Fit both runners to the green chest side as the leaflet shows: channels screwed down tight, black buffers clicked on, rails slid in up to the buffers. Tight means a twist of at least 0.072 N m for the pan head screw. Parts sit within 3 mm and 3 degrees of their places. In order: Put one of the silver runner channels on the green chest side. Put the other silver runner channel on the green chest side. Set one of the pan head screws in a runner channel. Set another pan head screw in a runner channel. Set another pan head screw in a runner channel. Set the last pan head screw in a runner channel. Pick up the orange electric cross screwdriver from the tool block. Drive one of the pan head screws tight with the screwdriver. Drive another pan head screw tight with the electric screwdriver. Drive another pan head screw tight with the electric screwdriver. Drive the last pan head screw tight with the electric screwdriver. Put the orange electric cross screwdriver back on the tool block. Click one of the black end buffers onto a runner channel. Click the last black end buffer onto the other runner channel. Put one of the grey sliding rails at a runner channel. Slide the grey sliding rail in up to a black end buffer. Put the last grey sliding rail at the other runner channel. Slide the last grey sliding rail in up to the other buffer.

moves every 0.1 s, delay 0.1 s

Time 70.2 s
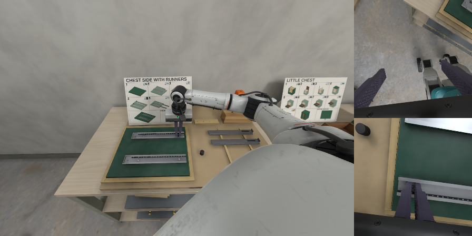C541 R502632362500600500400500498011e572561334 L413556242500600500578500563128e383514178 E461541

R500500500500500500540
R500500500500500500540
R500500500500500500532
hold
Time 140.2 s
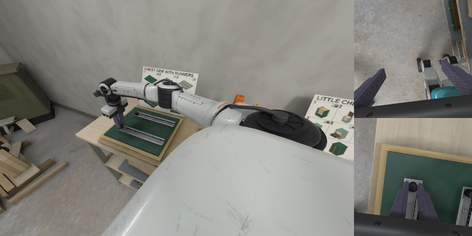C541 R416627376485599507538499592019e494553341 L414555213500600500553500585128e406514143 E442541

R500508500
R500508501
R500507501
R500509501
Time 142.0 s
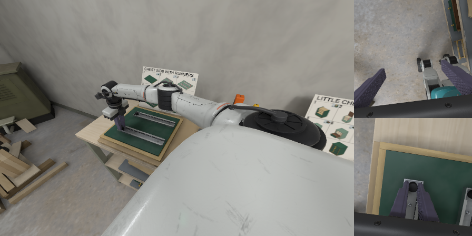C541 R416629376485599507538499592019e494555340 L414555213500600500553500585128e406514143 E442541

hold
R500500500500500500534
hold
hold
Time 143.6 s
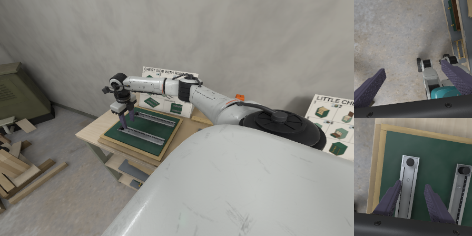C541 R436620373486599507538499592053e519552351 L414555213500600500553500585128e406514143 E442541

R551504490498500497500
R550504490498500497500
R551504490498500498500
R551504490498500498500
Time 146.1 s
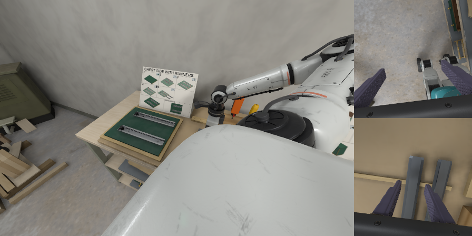C541 R543626353500600500538500592053e598518322 L414556213500600500553500585128e406514143 E442541

R507502498
R514506495e504498492
R522510491e506495487
R527513489e506493486
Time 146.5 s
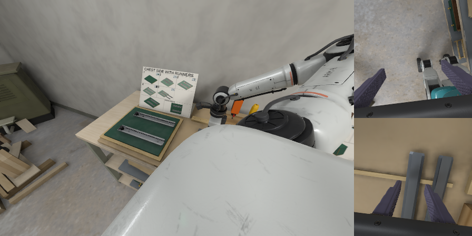C541 R547628352500600500538500592053e600516318 L414555213500600500553500585128e406514143 E442541

R526516490e505495490
R519517493
R509515496
R502511499
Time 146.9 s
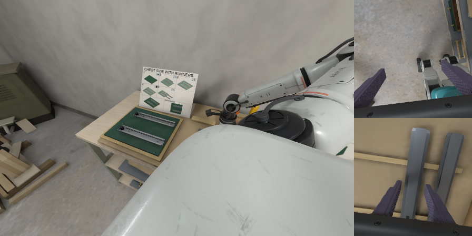C541 R557636348500600500538500592053e601516316 L414556213500600500553500585128e406514143 E442541

R500506500
hold
hold
R500499500500500500460
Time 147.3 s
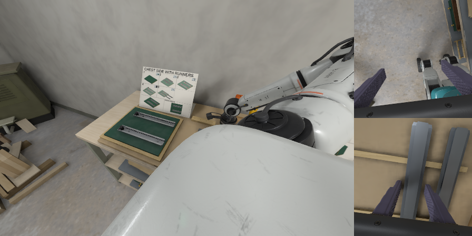C541 R557638348500600500538500592053e600516317 L414556213500600500553500585128e406514143 E442541

R500499500500500500460
R500500500500500500460
hold
R500500500500500500460
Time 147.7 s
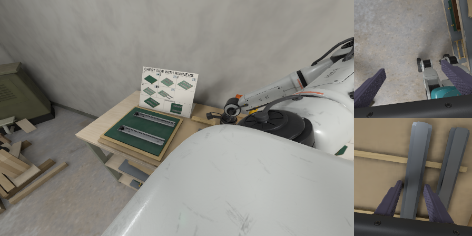C541 R557638348500600500538500592038e600516317 L414556213500600500553500585128e406514143 E442541

R500500500500500500490
R500500500500500500490
R500495500500500500490
R499489500
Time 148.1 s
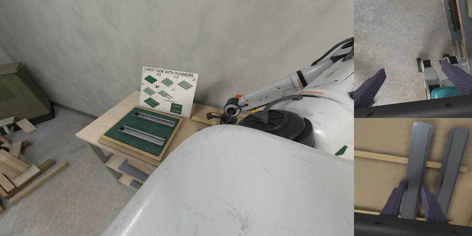C541 R557637348500600500538500592037e600516316 L414556213500600500553500585128e406514143 E442541

R493483497
R483478492
R470485486e498503504
R458497480e492514519
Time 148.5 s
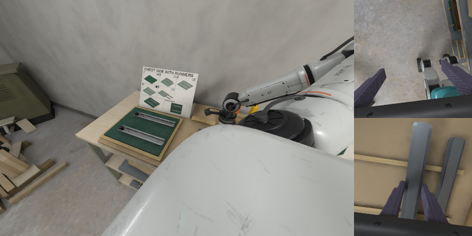C541 R550629344500600500538500592037e601514315 L414555213500600500553500585128e406514143 E442541

R451503478e486520530
R451503478e481522534
R454503481e477526534
R458504486
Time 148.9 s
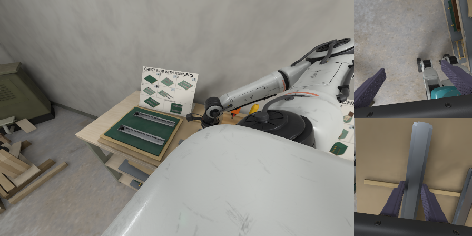C541 R526631334500600500538500592037e593524330 L414555213500600500553500585128e406514143 E442541

R465504495
R473504504
R480502507
R486500506
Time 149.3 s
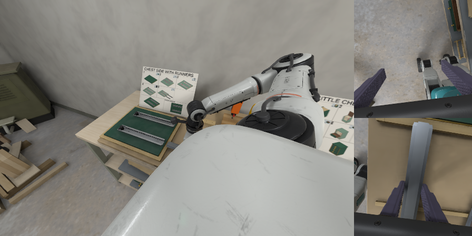C541 R516632335500600500538500592037e584533339 L414555213500600500553500585128e406514143 E442541

R492500503
R498500501
hold
hold
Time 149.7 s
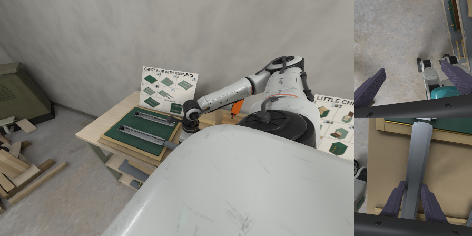C541 R514632336500600500538500592037e582534340 L414555213500600500553500585128e406514143 E442541

hold
R499500500
R497500500500500499500
R496500501
R496500501
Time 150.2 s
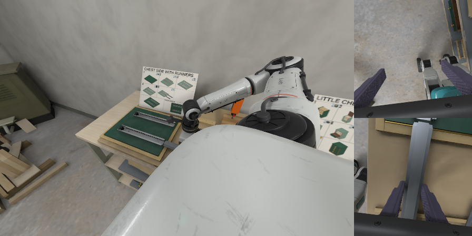C541 R513632336501600500538500592037e581535341 L414555213500600500553500585128e406514143 E442541

R496500501
R495500502
R495499502
R496499502
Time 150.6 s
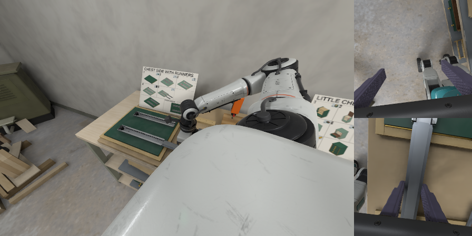C541 R511633337500600500538500592037e580536342 L414555213500600500553500585128e406514143 E442541

R496500502
R496500502
R497500501
hold
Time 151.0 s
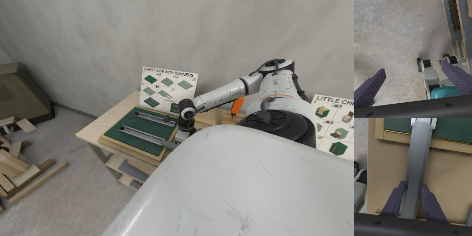C541 R509632337500600500538500592037e578537343 L414555213500600500553500585128e406514143 E442541

hold
R496499501
R491499504
R483500507
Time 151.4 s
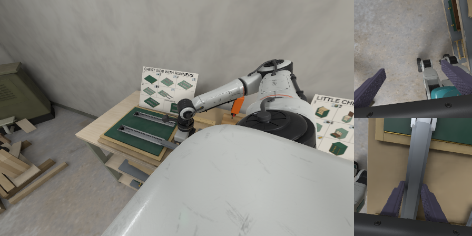C541 R508632338500600500538500592037e577538344 L414555213500600500553500585128e406514143 E442541

R476500510
R472500512
R471500512
R472500511
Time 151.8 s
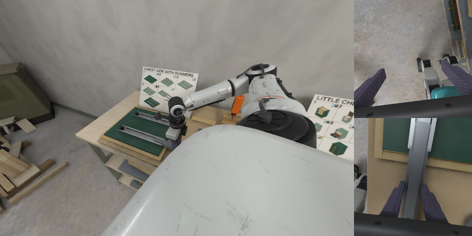C541 R497633342501600500538500592037e567544349 L414555213500600500553500585128e406514143 E442541

R474500510
R480500509
R488500505
R495500502
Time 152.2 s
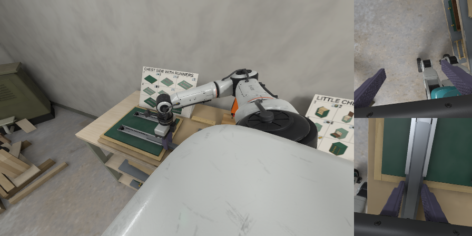C541 R487632346501600500538500592037e559547351 L414555213500600500553500585128e406514143 E442541

hold
hold
hold
R500501500500500500515
hold
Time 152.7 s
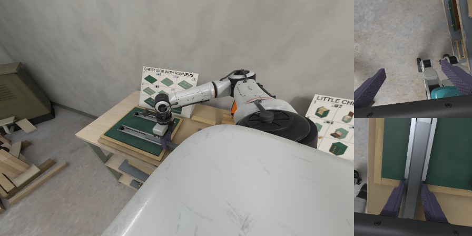C541 R486632347501600500538500592037e559547351 L414555213500600500553500585128e406514143 E442541

hold
hold
hold
R500500500
R502499499
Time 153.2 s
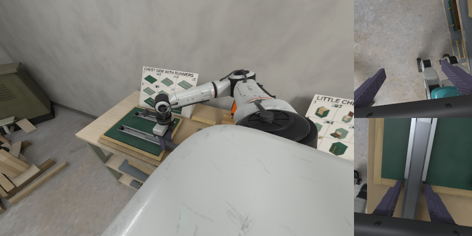C541 R486633347501600500538500592052e559547351 L414555213500600500553500585128e406514143 E442541

R507499498
R515499494
R524498490
R532497487
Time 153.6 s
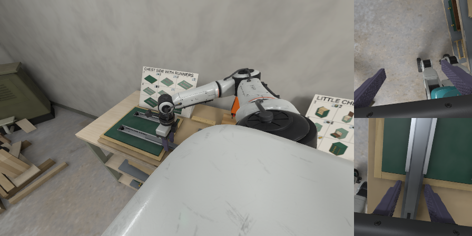C541 R493632344501600500538500592052e565545349 L414555213500600500553500585128e406514143 E442541

R537496485
R540496484
R541496483
R539497484e533478478
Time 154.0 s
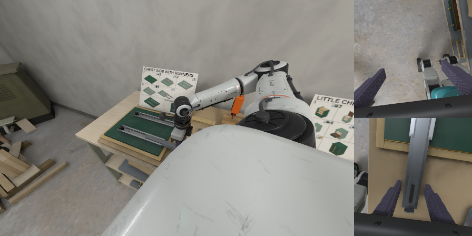C541 R510630337500600500538500592052e580535342 L414555213500600500553500585128e406514143 E442541

R535497486e530481477
R526497489
R517499493500500500500
R509500496
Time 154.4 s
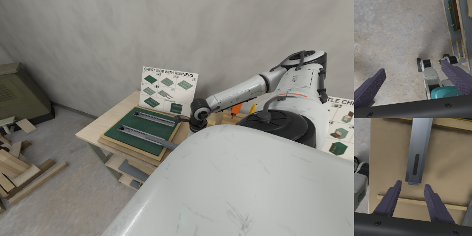C541 R522629332500600500538500592052e590528334 L414555213500600500553500585128e406514143 E442541

hold
R501500500
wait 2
R500500500500500500460
R500500500500500500460
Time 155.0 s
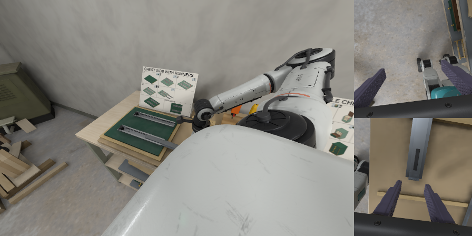C541 R523629332500600500538500592052e590527333 L414555213500600500553500585128e406514143 E442541

R500500500500500500460
R500500500500500500460
R500500500500500500475
hold
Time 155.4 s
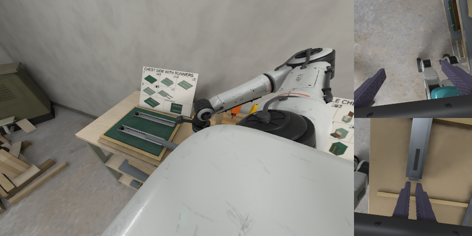C541 R523629332500600500538500592012e590527333 L414555213500600500553500585128e406514143 E442541

hold
hold
R498500501
R493500502
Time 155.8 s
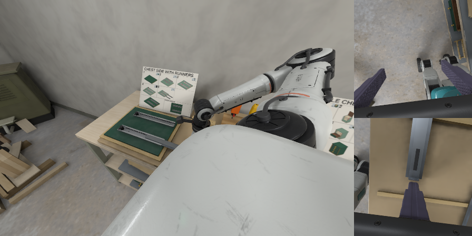C541 R523629332500600500538500592000e590528333 L414555213500600500553500585128e406514143 E442541

R488500505
R482500508
R475500511
R470500513
